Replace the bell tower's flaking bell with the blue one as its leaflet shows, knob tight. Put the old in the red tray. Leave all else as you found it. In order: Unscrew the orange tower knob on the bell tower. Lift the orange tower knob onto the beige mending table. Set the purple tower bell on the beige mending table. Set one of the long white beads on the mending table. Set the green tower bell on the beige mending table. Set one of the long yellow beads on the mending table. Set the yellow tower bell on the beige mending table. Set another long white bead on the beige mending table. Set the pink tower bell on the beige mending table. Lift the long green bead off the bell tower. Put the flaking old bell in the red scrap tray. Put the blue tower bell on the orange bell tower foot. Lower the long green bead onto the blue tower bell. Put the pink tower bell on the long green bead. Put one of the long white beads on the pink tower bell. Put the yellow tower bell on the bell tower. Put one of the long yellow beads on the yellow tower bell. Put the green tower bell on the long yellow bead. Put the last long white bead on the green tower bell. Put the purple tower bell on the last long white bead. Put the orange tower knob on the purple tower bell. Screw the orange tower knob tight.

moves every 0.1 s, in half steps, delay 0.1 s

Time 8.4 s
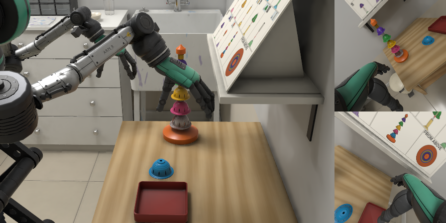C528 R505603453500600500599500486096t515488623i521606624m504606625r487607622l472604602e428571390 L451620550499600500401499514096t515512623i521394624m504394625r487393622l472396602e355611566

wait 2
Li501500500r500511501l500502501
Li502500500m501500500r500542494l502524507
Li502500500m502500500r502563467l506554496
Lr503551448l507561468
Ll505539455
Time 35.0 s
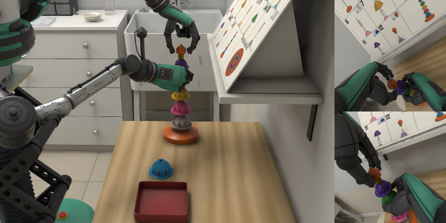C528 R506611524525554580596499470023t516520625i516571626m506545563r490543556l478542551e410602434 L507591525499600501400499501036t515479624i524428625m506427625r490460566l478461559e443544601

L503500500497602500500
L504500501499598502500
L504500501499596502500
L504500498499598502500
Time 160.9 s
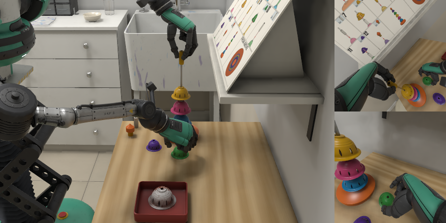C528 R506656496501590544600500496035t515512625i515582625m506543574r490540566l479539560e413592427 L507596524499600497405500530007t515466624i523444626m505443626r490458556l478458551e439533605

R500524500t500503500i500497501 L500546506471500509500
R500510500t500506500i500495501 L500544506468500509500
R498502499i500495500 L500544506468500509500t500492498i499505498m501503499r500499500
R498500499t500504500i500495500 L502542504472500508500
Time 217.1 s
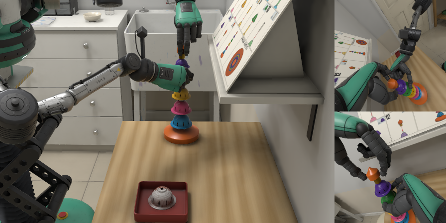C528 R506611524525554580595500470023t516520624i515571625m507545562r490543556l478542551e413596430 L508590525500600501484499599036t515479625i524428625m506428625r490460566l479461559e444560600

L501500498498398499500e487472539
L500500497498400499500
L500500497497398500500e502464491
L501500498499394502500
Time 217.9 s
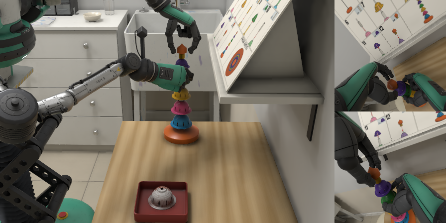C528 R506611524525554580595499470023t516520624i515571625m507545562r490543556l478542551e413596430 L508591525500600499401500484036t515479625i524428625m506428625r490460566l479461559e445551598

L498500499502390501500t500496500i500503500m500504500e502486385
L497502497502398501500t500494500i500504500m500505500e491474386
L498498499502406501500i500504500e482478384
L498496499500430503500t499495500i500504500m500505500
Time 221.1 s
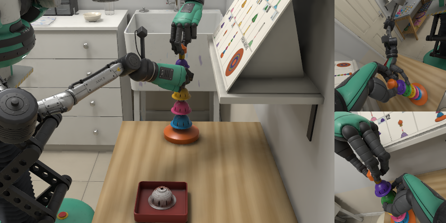C528 R506611524525554580595499470022t515521624i515571625m507545562r490543556l478542551e413596430 L507591525501600499547500588023t518472624i524434625m506434625r490458556l478458551e445551573

Lt499502500i500498500m500498500
Lt499505500i500495500m500495500r500500501l500500501
L500500500t498506500i500494500m500495500r500501502l500502504
Lt498504500i500496500r500502506l500501503
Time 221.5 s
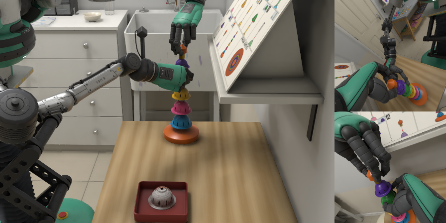C528 R506611524525554580595500470023t515520624i515571625m507545562r490543556l478542551e413596430 L507591525500600500550500587029t517476625i524431625m506431625r490458556l478458551e444549566

Lr500501504l501502505
Lt499500500l500500503
Lr500500502l500500503
L506500500500492500500t500499500l500500502e508510536
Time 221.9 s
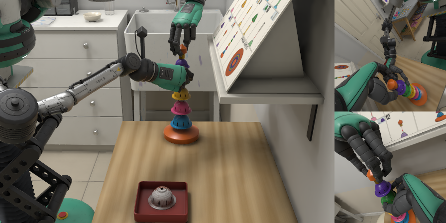C528 R506611524525554580595500470023t515520624i515571625m507545562r490543556l478542551e413596430 L507591525500600500550500587037t515480625i524428625m506428625r490459561l478460556e444549566

L506500500500482500500r500500502e514522584
L502502501500476500500r500500502
L499502502499474502500l501500501
L500498500497474500500r500500502
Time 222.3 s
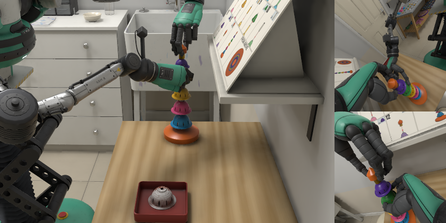C528 R506611524525554580595500470023t515520624i515571625m507545562r490543556l478542551e413596430 L507591525500600501540499592036t515479625i524428625m506428625r490459564l478460558e446553578

L500500500498476499500
L500500500500476500500l500501501
Rt498520495 L502500501499474502500
L503500500497466500500
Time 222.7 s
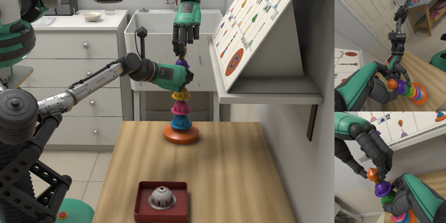C528 R506611524525554580595500470023t515520624i515571625m507545562r490543556l478542551e413596430 L507591525500600501521499598036t515479625i524428625m506428625r490459565l479460559e446555589

L503500500498436499500
L502502501500406500500
L499500502497398500500
L500500500497402500500
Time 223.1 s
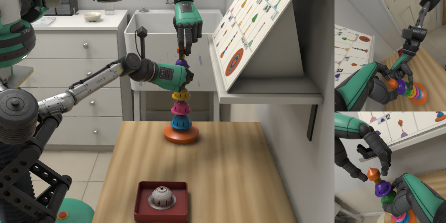C528 R506611524525554580595500470023t515520624i515571625m507545562r490543556l478542551e413596430 L508591525500600501475499597036t515479625i524428625m506428625r490459566l479461560e444557604

L501500498498404499500e490460521
L501500498498404499500e496446499
L500498497500400500500
L500502500499394502500
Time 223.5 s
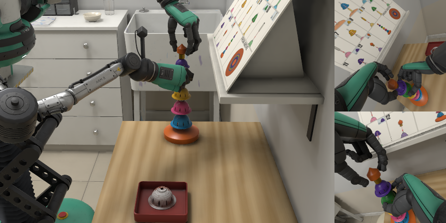C528 R506611524525554580595500470023t515520624i515571625m507545562r490543556l478542551e413596430 L507591525500600500416500555036t515479625i524428625m506428625r490459566l479461560e441549610

L503500500500390500500e516472429
L503500500500388500500
L501498498500388500500
L501498498502388501500e508494387
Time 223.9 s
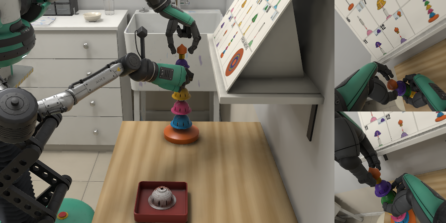C528 R506611524525554580595499470023t515520624i515571625m507545562r490543556l478542551e413596430 L507591525500600499403500477036t515479625i524428625m506428625r490459566l479461560e444543596

L500498497502392501500t500495500i500504500m500505500
L498498496502400501500
L497500497500412503500t500495500i500504500m500505500
L497502500502440501500t500495500i500504500m500505500
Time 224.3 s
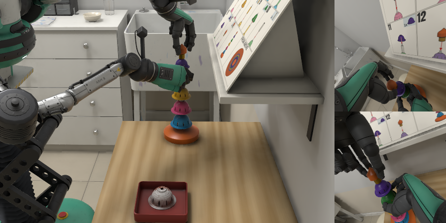C528 R506611524525554580595500470023t515520624i515571625m507545562r490543556l478542551e413596430 L508590525501600499449500414030t515475625i524430625m506431625r490459566l479461560e444544573

L497502500502468501500t500495500i500504500m500505500
L500500500502486501500t499500500i500504500m501500500
Li500505500
L500502500t501491498i499503499m500506498
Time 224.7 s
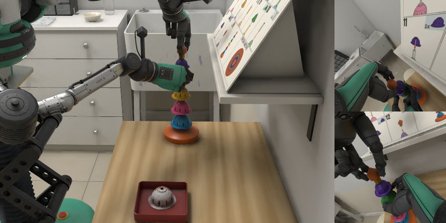C528 R506611524525554580595499470023t515520624i515571625m507545562r490543556l478542551e413596430 L507590525500600500477500403025t515473625i524434625m506433626r490459566l479461560e442547560

L500502500500510500500t502479494i499507498m499511496r500500498l501500498
L501502498500540500500t502477493i499508497m499512496r500500497e514486554
L502502501500570500500i499509497l501500497
L500504503500588500500t502478493i498510497m500513495r500500497l501500497
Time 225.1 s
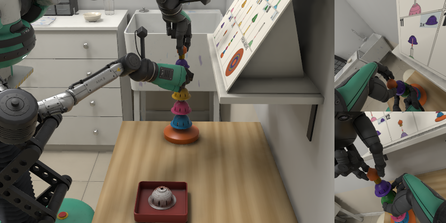C528 R506611524525554580595500470022t515520624i515571625m507545562r490543556l478542551e413596430 L507591525500600500465500406022t515471624i524435625m506434626r490459564l479461558e443545565

L503504503500600500500t502476492i498511497r500500497e506488612
L503504503500608503500t502473490i498512496m500514494l500500498
L503506503502610501500t502471489r499500497l500500498e489500610
L503506503500610500500i498512496l500500498
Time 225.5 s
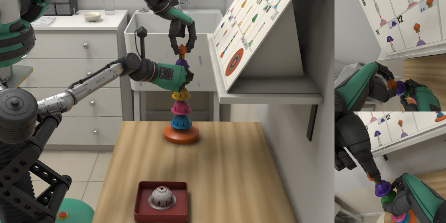C528 R506611524525554580595499470022t515521624i515571625m507545562r490543556l478542551e413596430 L507591525500600500411500454022t516472625i524436625m506435625r491460561l479461555e445543589

L503506503500610500500r500499497l500499498
L504506501500610500500m499514494l500499498e484528571
L504506501500606500500
L506504502499600502500r499499499l500499499
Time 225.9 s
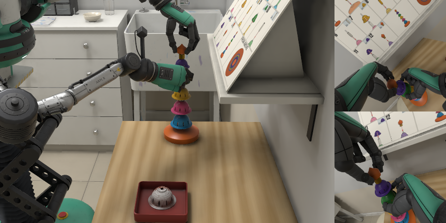C528 R506611524525554580595499470022t516521624i515571625m507545562r490543556l478542551e413596430 L507591525500600500406500535021t516472624i523436625m506435625r490459558l479460553e442546607

L506504502499598502500
L506504502500598500500
L506504500500600500500r500499499l500499499
L506504500500602500500e520514425
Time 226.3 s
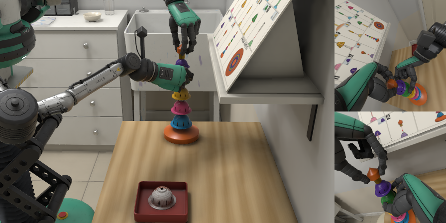C528 R506611524525554580595499470022t516521624i515571625m507545562r490543556l478542551e413596430 L507591525500600501455499589021t516471624i523435625m505435625r490458557l478459552e442554608

L506504500499588502500
L506504500499570502500
L504504498500560500500
L504502498500554500500t499480493i499509497m500510496
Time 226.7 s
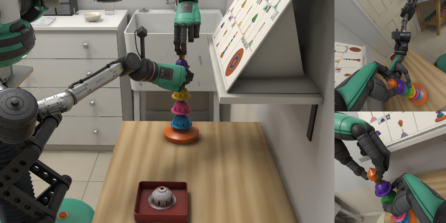C528 R506611524525554580595499470022t515521624i515571625m507545562r490543556l478542551e413596430 L507591525500600500518500598021t517471624i523435625m505435625r490457556l478458551e446555591

L504502498502540501500t499494498i500503499m500503499
L503502497502524501500t500501500i500499500m500499500
L498500499500514500500t499501500e479476408
L497500500500508500500t499501500i499499500m500498500
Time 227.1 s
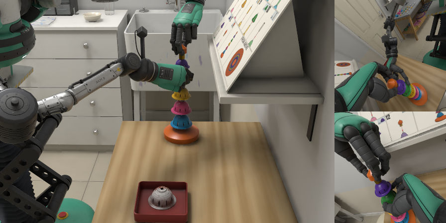C528 R506611524525554580595499470022t515521624i515571625m507545562r490543556l478542551e413596430 L507591525500600500547501588024t519473624i524434625m505434625r490457556l478458551e445551570

Lt499502500i500498500m500497500e491494477
Lt498506500i500494500m500494500r500501502l500501501
L500502500t497506500r500501504l500502504
Lt498504500i500497500m501497500l501503504
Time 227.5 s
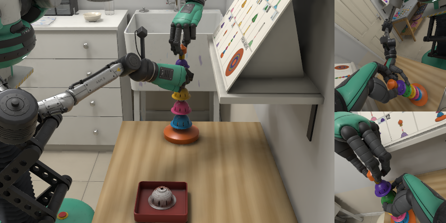C528 R506611524525554580595499470022t516521624i515571625m507545562r490543556l478542551e413596430 L507591525500600499550501587030t518476625i523431625m505431625r490458556l478458551e443549563

Lt499501500r500501506l501501505
Lt499499500
Lr500501505l500500503
Lr500500502
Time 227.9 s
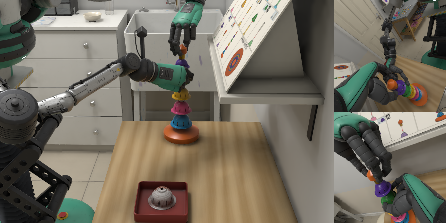C528 R506611524525554580595499470022t516520624i515571625m507545562r490543556l478542551e413596430 L507591525500600499550500587037t516480625i523428625m506428625r490459563l479461557e443549563

Rt499521495i503479494 Lr500500502l500500502
Rt501534488i505467487m500500501l500499501 L507500498501494498500e510510538
Rt502543482i506459480 L507500498500486500500l501500501e519522591
Ri507458480 L502500504500480500500
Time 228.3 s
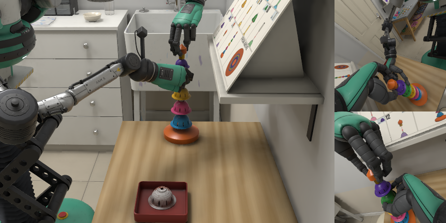C528 R506611524525554580595500470022t516521624i515571625m507545563r490543556l478542551e413596430 L507591525500600500548500588036t515479625i523428625m506428625r490459566l478461559e444549566

Rt502544482i508458480l501500500 L496506505500480503500
Rt502543482m500500499 L500500500499480502500
L501500498497480500500
L502500501498480499500
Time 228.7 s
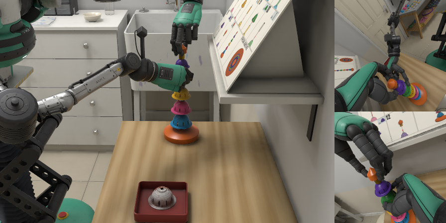C528 R506611524525554580595499470021t516522624i516571625m507545563r490543556l478542551e413596430 L507591525500600501535500594036t515479625i523428625m506428625r490459566l479461559e446553582

L502502501500480500500
L502502501500480500500
L503500500499480502500
L503500500499480502500
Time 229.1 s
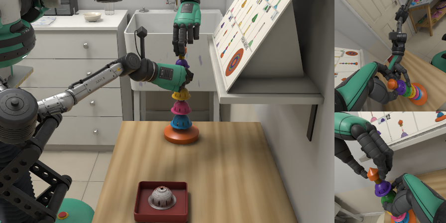C528 R506611524525554580595499470021t516522624i516571625m507545562r490543556l478542551e413596430 L507591525500600500520500598036t515479625i523428625m506428625r490459566l479461559e446555590

L502500501500454500500
L502502501500416500500e481496589
L500502503498398499500
L499500502498400499500
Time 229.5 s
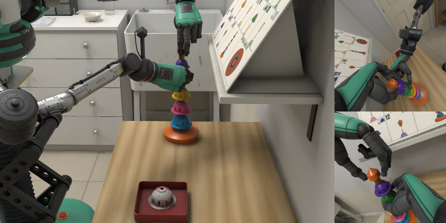C528 R506611524525554580595500470021t516522624i516571625m507545562r490543556l478542551e413596430 L508591525500600501482499598036t515479625i523428625m506428625r490459566l479461559e444555602

L500500497498404499500
L501500496498404499500
L501500498497402500500e499456486
L503500500499398502500
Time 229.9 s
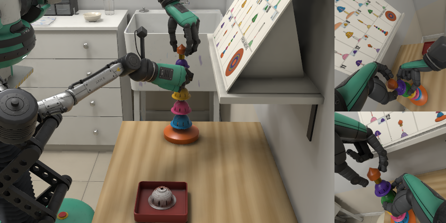C528 R506611524525554580595499470021t516522624i516571625m507545562r490543556l478542551e413596430 L507591525500600500421500561036t515479625i523428625m506428625r490459566l479461559e441549610

L503500500500392500500
L501502498501388498500
L501500498501388498500e516480400
L501500498502388501500e508478387
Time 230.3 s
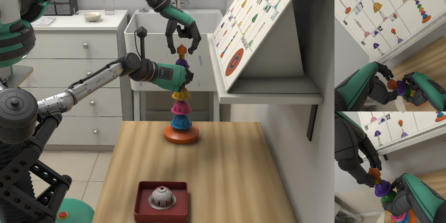C528 R506611524525554580595499470021t516522624i516571625m507545562r490543556l478542551e413596430 L507591525500600499401500485036t515479625i523428625m506428625r490459566l479461559e443542598

L501498498502390501500t500496500i500503500m500503500
L501496498502398501500t500494500i500504500m500505500
L498500499500406503500i500504500m500505500
L498502499502428501500t500495500i500504500m500505500
